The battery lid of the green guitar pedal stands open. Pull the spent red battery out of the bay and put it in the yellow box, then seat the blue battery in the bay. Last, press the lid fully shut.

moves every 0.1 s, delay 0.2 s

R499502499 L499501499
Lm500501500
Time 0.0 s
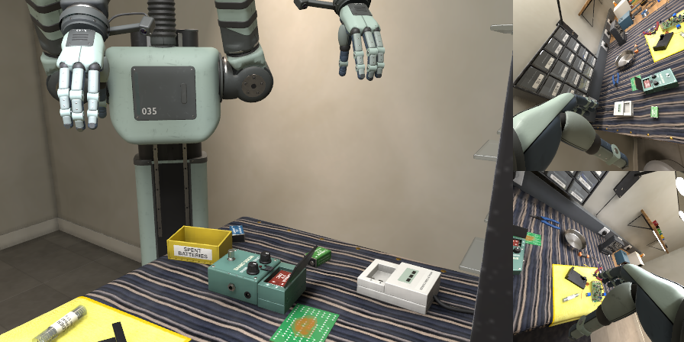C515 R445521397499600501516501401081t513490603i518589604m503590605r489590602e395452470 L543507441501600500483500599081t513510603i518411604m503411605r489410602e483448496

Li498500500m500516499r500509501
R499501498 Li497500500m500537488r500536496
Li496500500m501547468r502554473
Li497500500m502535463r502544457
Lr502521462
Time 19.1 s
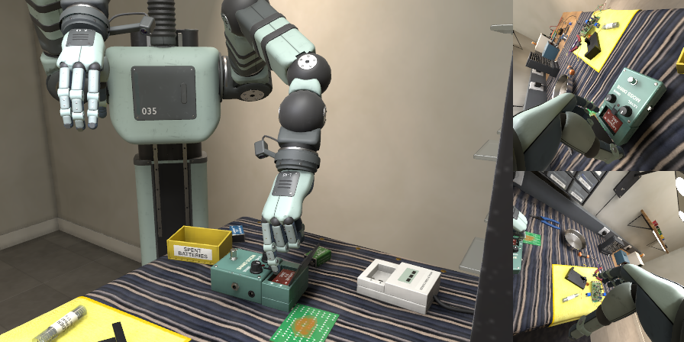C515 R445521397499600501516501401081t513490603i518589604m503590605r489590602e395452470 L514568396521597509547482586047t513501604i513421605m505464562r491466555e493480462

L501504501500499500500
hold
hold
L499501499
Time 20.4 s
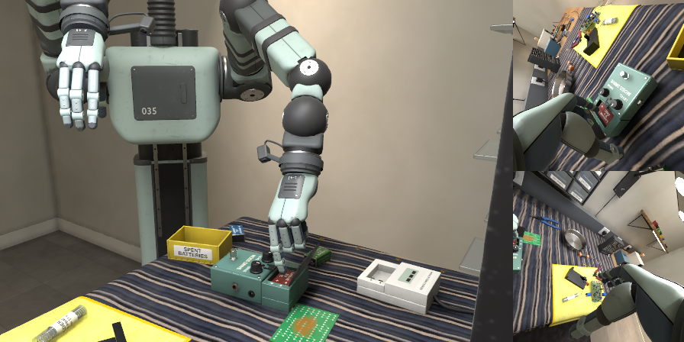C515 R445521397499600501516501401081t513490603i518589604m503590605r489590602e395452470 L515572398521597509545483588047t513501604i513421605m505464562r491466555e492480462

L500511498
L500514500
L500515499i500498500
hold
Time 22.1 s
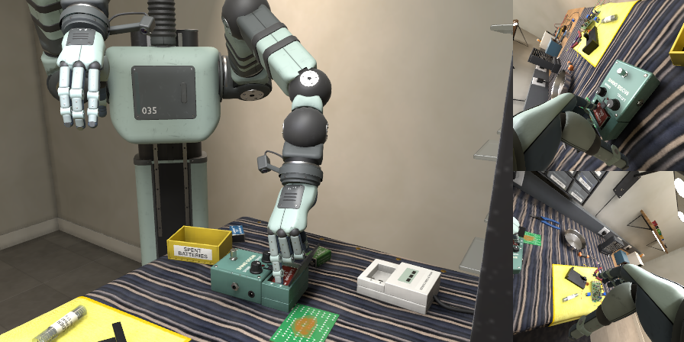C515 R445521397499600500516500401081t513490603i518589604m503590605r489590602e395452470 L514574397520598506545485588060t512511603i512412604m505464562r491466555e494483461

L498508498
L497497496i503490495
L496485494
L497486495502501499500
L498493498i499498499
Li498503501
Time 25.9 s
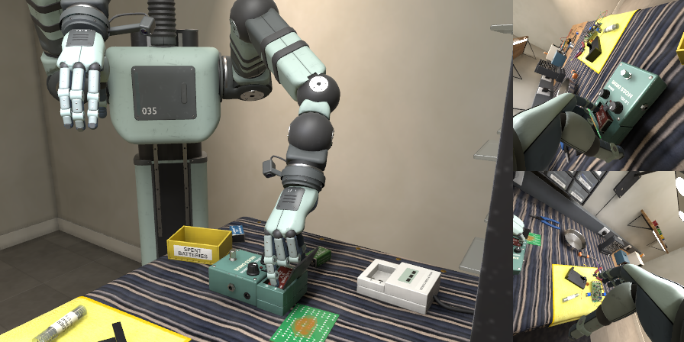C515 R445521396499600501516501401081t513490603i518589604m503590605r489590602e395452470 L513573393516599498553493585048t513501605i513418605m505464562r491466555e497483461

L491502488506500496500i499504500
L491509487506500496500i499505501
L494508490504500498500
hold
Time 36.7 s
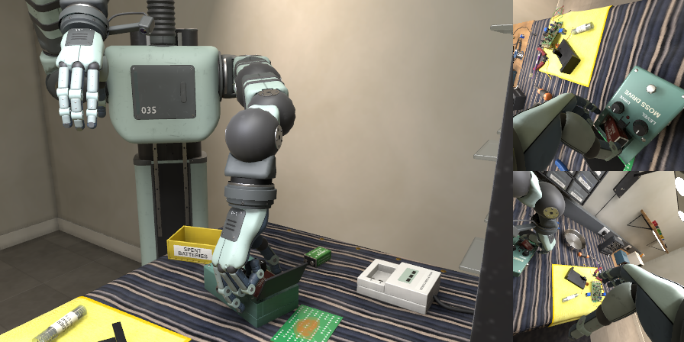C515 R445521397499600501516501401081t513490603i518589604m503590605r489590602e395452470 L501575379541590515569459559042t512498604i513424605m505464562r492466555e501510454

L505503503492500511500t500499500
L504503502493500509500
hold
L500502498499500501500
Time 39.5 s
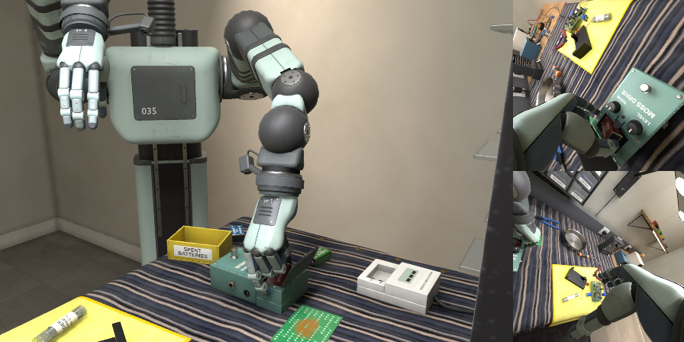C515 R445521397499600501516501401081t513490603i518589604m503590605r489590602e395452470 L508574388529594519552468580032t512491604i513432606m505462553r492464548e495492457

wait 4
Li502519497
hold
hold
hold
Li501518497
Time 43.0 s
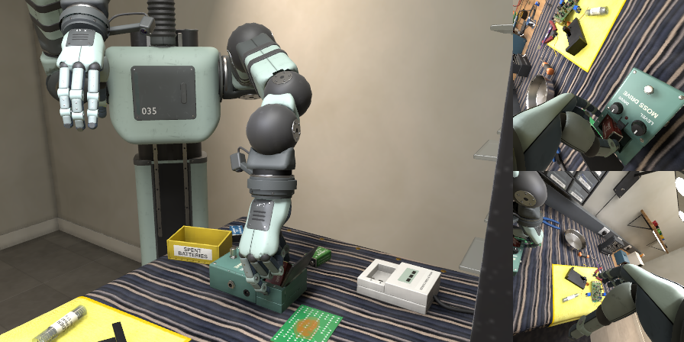C515 R445521397499600501516501401081t513490603i518589604m503590605r489590602e395452470 L507573387537587531548453574030t512491605i513434605m505462552r492463547e497500455

L498504491507502493500t502486499i501510499
L498503493507500495500t501493500i500503500m500500502r500501501
L499503496505499498500t500490499i500505499m500500503r500501503
Li500505499m500501504r500501503
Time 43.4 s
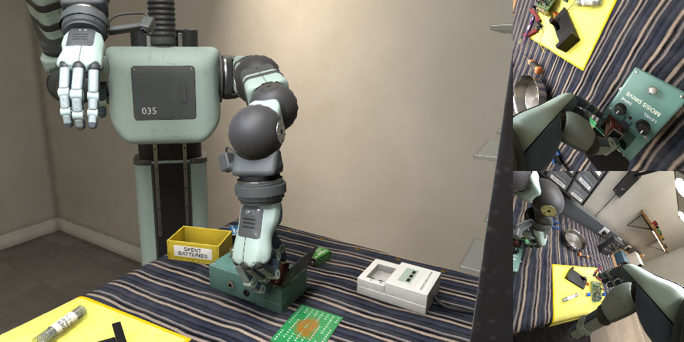C515 R445521397499600500516501401081t513490603i518589604m503590605r489590602e395452470 L506572386544580541544441568027t513489605i513437605m505462553r492464547e499516454

Lr500501503
Lm500500502
hold
Lm500500501r500500501
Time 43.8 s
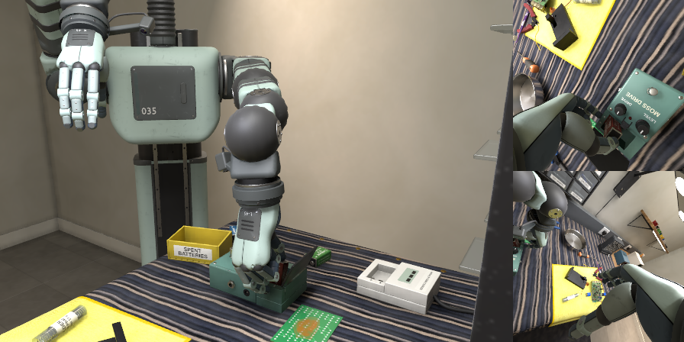C515 R445521397499600501516501401081t513490603i518589604m503590605r489590602e395452470 L506572386544579542543440567026t513488605i513437605m505463557r492465551e498518454

Lt500492499
hold
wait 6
L499504493497500501500
L497503493494499504500t500497500i500502500e508478499
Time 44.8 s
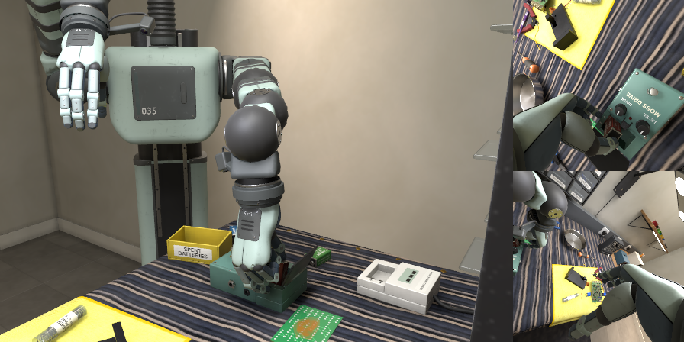C515 R445521397499600501516501401081t513490603i518589604m503590605r489590602e395452470 L506572386545579542543440567026t513488604i513437605m505463558r492465551e498518454

L496502493493498506500t500499500i500498500e504468501
L496501493492499507500e501468502
L496499492490500507500
L496498493490500507500
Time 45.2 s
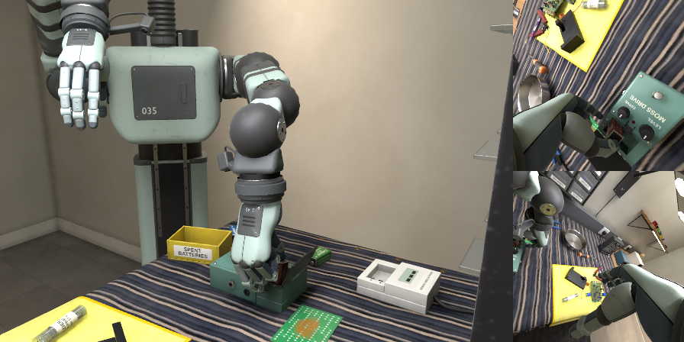C515 R445521397499600500516501401081t513490603i518589604m503590605r489590602e395452470 L505572384539586534546450573030t512493604i513438605m505463558r492465551e499508454

L496499494491500507500
L497500494492500506500t501493500
L498501495t502492500
L499502496498500501500t502491500
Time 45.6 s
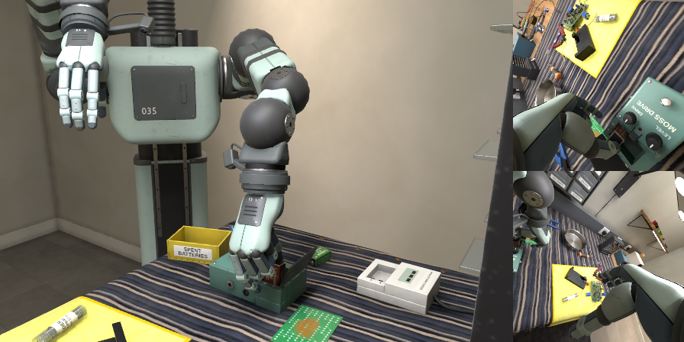C515 R445521397499600501516501401081t513490603i518589604m503590605r489590602e395452470 L504571382531593522550464579031t511493604i513437605m505463558r492465551e497499455

L499503497t503492500
Lt503492500
Lt503492500
Lt503492500
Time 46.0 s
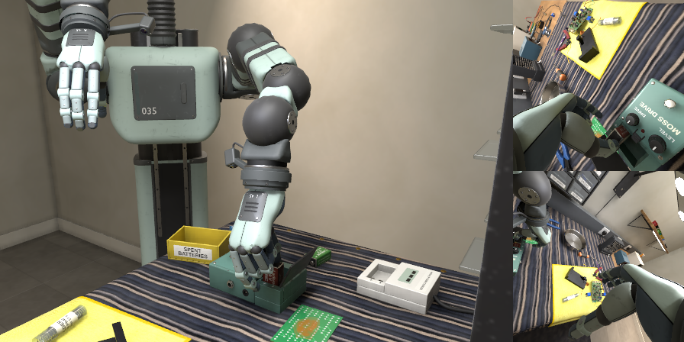C515 R445521397499600501516501401081t513490603i518589604m503590605r489590602e395452470 L504570382530593521550466580028t512491604i513437605m505463558r492465551e496498455

Lt503492500
L499504497t503492500
L499502497
L499501498
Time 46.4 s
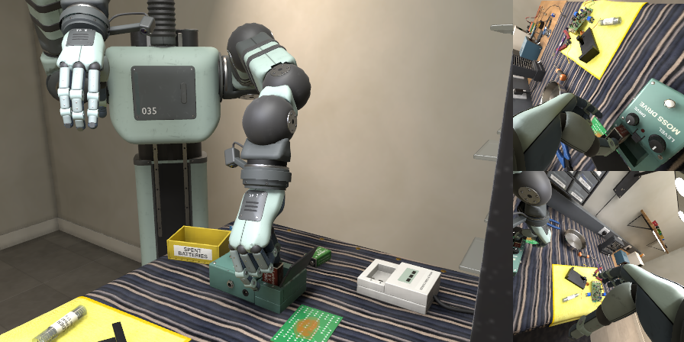C515 R445521397499600501516501401081t513490603i518589604m503590605r489590602e395452470 L504570382530593521550466580026t512489604i513437605m505463558r492465551e496498455

L499500498t503493499
L499498497t502495499
L500496498499500501500t502498499
L501494501494502504500t500501500
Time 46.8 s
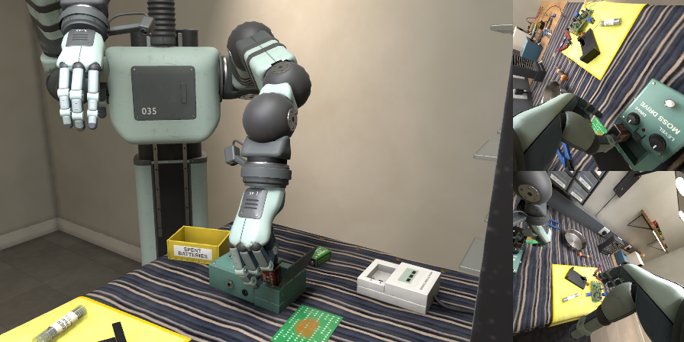C515 R445521397499600501516501401081t513490603i518589604m503590605r489590602e395452470 L504569382530593521550466580020t514483604i513437605m505463558r492465551e496497456

L503494505489503507500t499504501i500499501m500500502r500501502
L505496508487502509500t498504501m500500503r500501503
L507498510487501509500i500499500m500500504
L507500509488501508500i500499500r500500502
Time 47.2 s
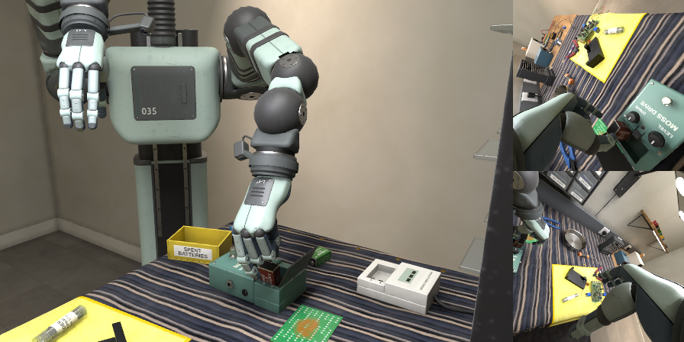C515 R445521397499600501516501401081t513490603i518589604m503590605r489590602e395452470 L505566384522597507555482582023t514485604i513436606m505463559r492466553e494488458

L505502507489501507500
L502503504494501505500r500500501
hold
L498501498500500500500
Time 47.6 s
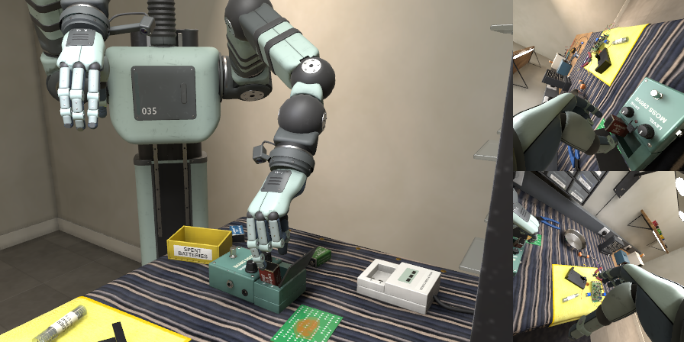C515 R445521397499600501516501401081t513490603i518589604m503590605r489590602e395452470 L507566387511599492557500582025t513486605i513435606m505463562r492466555e495483461

hold
L498502498501500499500t500498500i500502500
L496505495507501495500
L493507492512502491500t500494499i500506499r500500499
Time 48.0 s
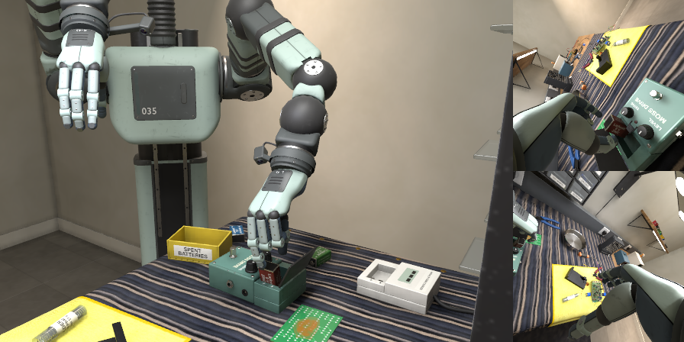C515 R445521397499600501516501401081t513490603i518589604m503590605r489590602e395452470 L507566387511599492557500582024t513486605i513435606m505463562r492466555e495483461

L494510493512502491500t500499500i500502500r500500501
L497511496510501493500t500498500i500502500r500500501
L499511499506500496500t500494499i501506499m500500499r500500499
L500509500503500498500t500499500i500501500m500500501r500500499
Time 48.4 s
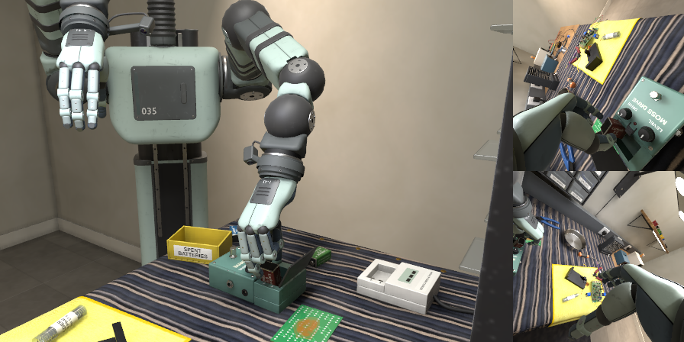C515 R445521396499600501516501401081t513490603i518589604m503590605r489590602e395452470 L505570386523597508558480579020t513483604i513439605m505463562r492466556e494489458

L500506499t499501500m500500501r500501500
Lr500500501
hold
hold
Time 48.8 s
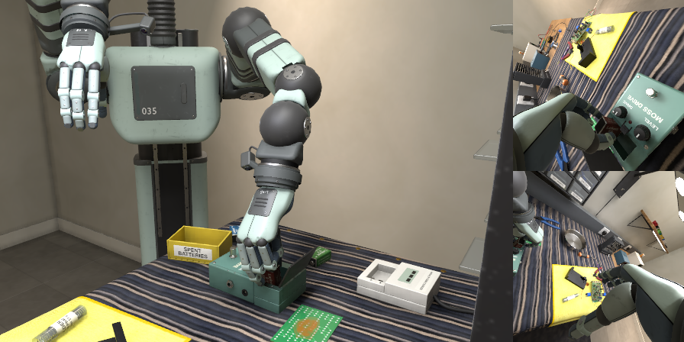C515 R445521397499600501516501401081t513490603i518589604m503590605r489590602e395452470 L505572386525596510557477579018t513482604i513440605m505463563r492467555e494491457

hold
hold
L499500499
hold
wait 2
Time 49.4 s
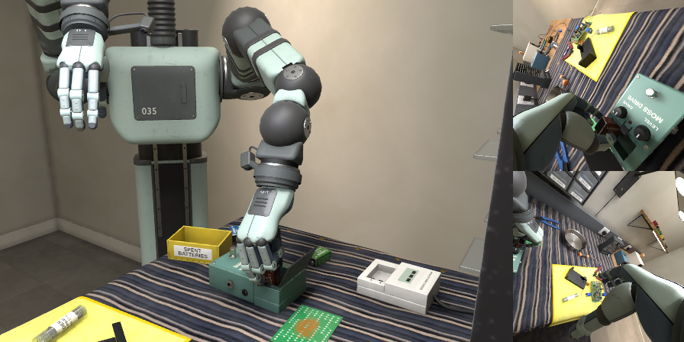C515 R445521397499600501516501401081t513490603i518589604m503590605r489590602e395452470 L505571386525596510557477579018t512482604i513440605m505463563r492466556e494491457

Lt500497500i499503500
Lt500495500i499505500
Li500505500
Lt500496500i500506500
Lt500496500i501506500
Li501506500
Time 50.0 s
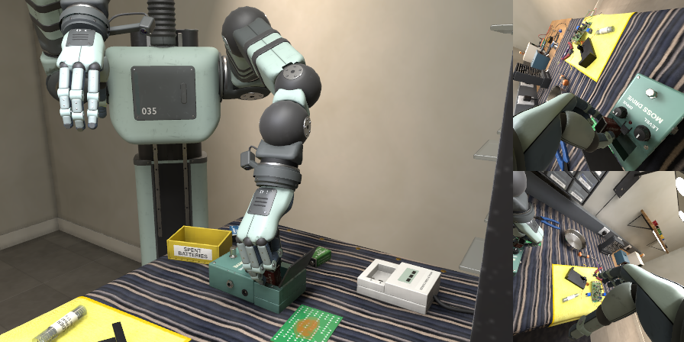C515 R445521397499600501516501401081t513490603i518589604m503590605r489590602e395452470 L505571386525596510557477579011t513478604i513445605m505463563r492466556e494491457

Lt500497500i501506500
Lt500499500i500503499
Lt501494498i501506497m500500499r500500499
Lt501489497i501510496m500500497r500500497
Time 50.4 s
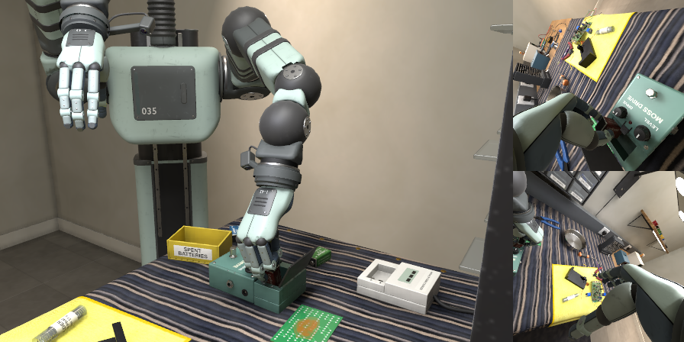C515 R445521397499600501516501401081t513490603i518589604m503590605r489590602e395452470 L505571386525596510557477579007t513476605i513449606m505463563r492466556e494491457

Lt501487496i502511496
Li502511496m500500497
Lm500500497r500500498
Lr500500498
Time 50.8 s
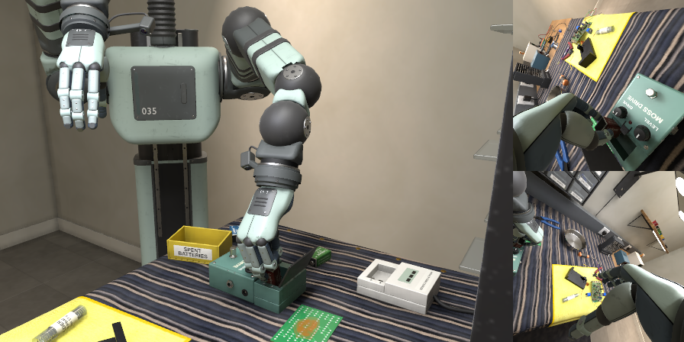C515 R445521397499600501516501401081t513490603i518589604m503590605r489590602e395452470 L505572386525596510557477579005t513475604i513450605m505463560r492466553e494491457

Lm500500497r500500498
hold
L500501498m500500497r500500498e509492503
Le516488505
Le518488505
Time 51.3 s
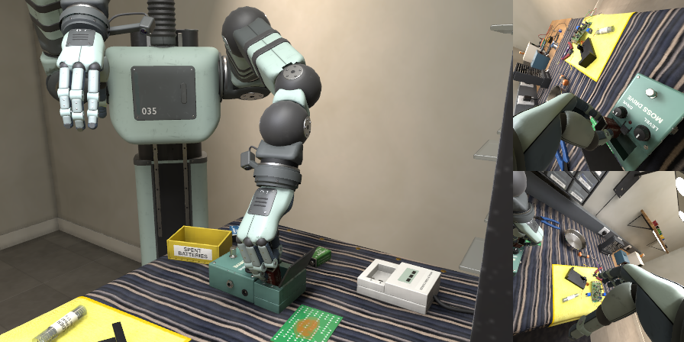C515 R445521397499600501516501401081t513490603i518589604m503590605r489590602e395452470 L505572386525596510557477579005t513475604i514450605m505463556r492466551e495490458

L499502499500500499500m500499498r500499498e519490504
L499501498e519491505
Le519494505
Le520496504
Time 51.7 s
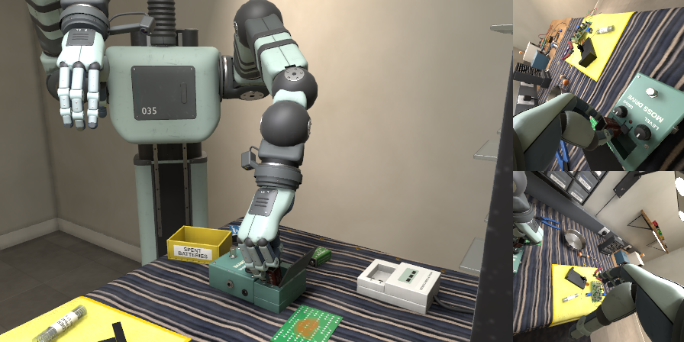C515 R445521397499600501516501401081t513490603i518589604m503590605r489590602e395452470 L505572386525596510557477579006t513475604i514450605m505462554r492466548e502486459

Lt502488496r500499499e520497504
Le521499504
L499501498e521502504
Le521504504
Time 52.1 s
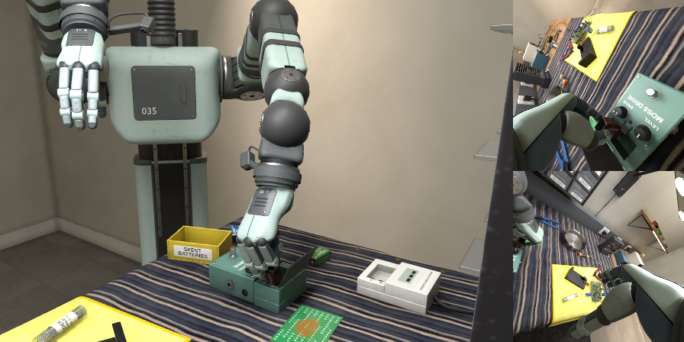C515 R445521397499600501516501401081t513490603i518589604m503590605r489590602e394452470 L505572386525596511557477579006t513475604i514450605m505462553r492465547e509486461

Le519505503
L500498498500500499500e516503503
L500494498
L500489498
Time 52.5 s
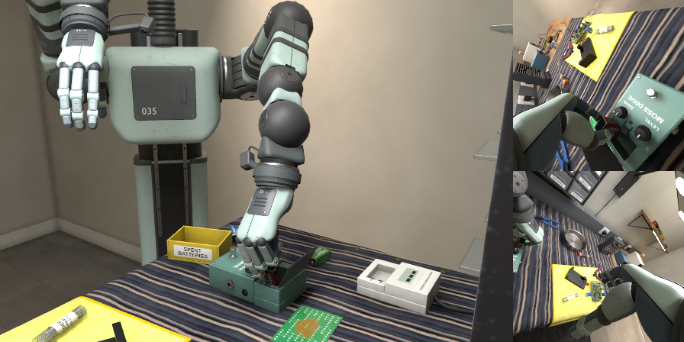C515 R445521397499600501516501401081t513490603i518589604m503590605r489590602e394452470 L505571386525596511557477579006t513474604i514450605m505462553r492464547e515489461

L500482498
L498476501501503499500
L495473506502509498500
L491477511503514497500
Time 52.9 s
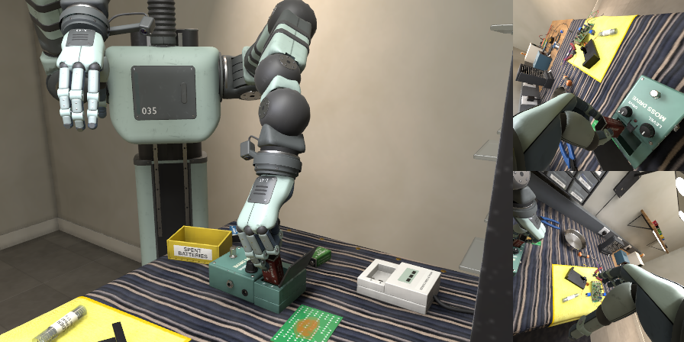C515 R445521397499600501516501401081t513490603i518589604m503590605r489590602e394452470 L506565386525596510558476578006t513474604i514450605m505462553r492464547e514484463

L487487516504516497500
L485495519504517496500
L485498521504517496500
L485500522503516496500
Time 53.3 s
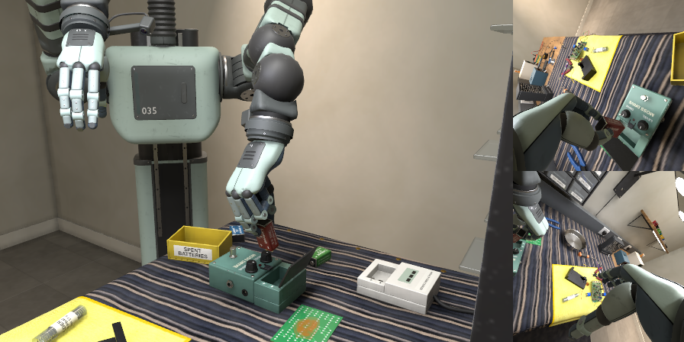C515 R445521397499600501516501401081t513490603i518589604m503590605r489590602e394452470 L501556392532595509572470563006t513474604i514450605m505462553r492464547e512476466

L484501522503516496500
L483501522503516495500
L483501522502516495500
L484502522502516495500e499487511
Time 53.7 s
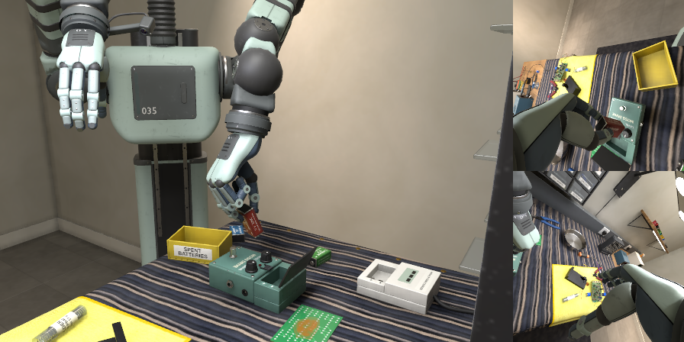C515 R445521397499600501516501401081t513490603i518589604m503590605r489590602e395452470 L495555402539592504583463542006t513474604i514450605m505462553r492464547e509470470

L484503523502517495500
L485504523502517495500
L485504522501516495500
L484505522501516495500
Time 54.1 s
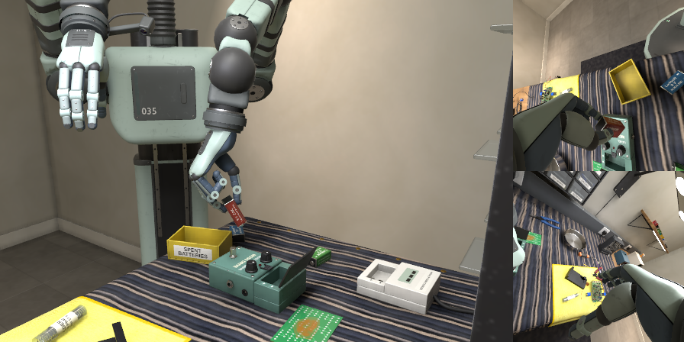C515 R445521397499600501516501401081t513490603i518589604m503590605r489590602e395452470 L488556413546589495588456519006t513474604i514450605m505462553r492464547e505465473

L485507522501516495500
L486510520500516496500
L486514519500516496500
L489523516500516495500
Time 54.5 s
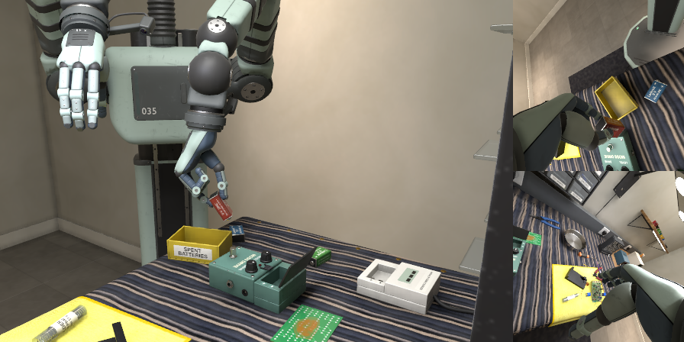C515 R445521397499600501516501401081t513490603i518589604m503590605r489590602e395452470 L482558423550585483586449497006t513474604i514450605m505462553r492464547e500461476

L493536509500514495500
L496539503500510497500
L498528500500505499500
L499515499
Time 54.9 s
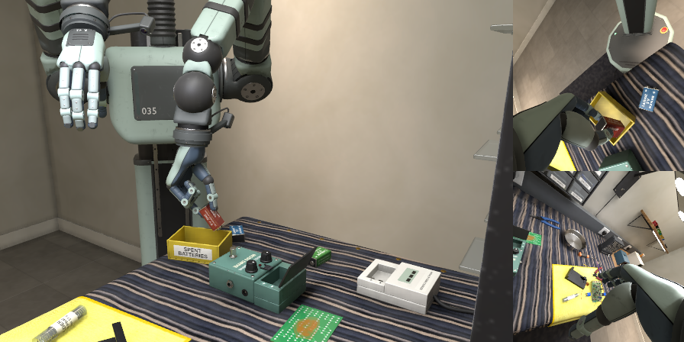C515 R445521397499600501516501401081t513490603i518589604m503590605r489590602e395452470 L478570428551581472579443478006t513474604i514450605m505462553r492464547e493465472

L500508499
hold
L499502499
hold
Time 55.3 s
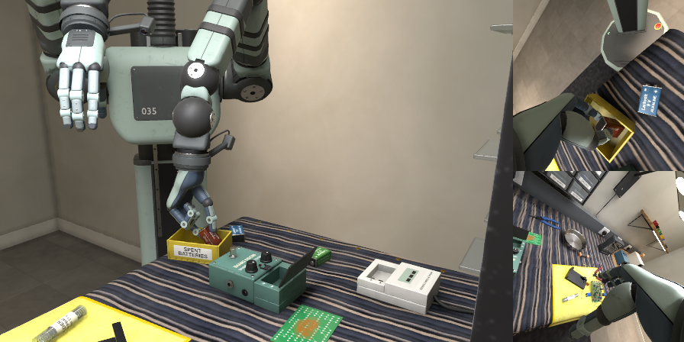C515 R445521397499600501516501401081t513490603i518589604m503590605r489590602e395452470 L478576428550581470579443476006t513474604i514450605m505462553r492464547e493468470

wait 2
L499502499t500494498i501506498
L499503499t500499500i500501500
L497503499t500501500i500499500
L496502499
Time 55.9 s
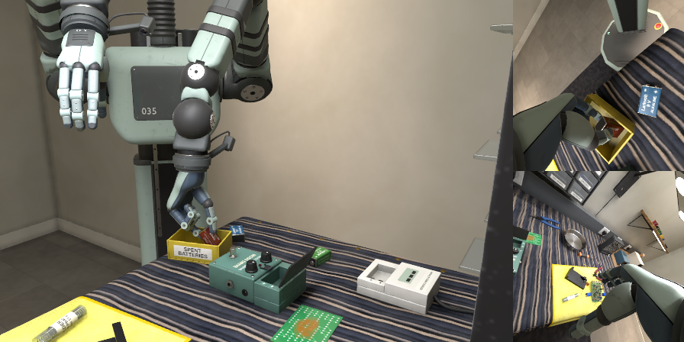C515 R445521397499600501516501401081t513490603i518589604m503590605r489590602e395452470 L478576429550581470579443476006t513475604i514450605m505462553r492464547e493468470

Lt501501500i500499500
hold
Lt500504500i500496500
Lt500508500i500490500m500502503r500501504
